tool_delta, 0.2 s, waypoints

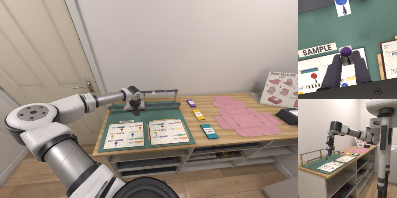R -86 533 488, -1 98 20, 100 -1 9, 22. Base. Camera 1477, 0 63 78, 100 0 0

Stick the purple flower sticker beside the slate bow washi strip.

R453542505500499500498 B500500500
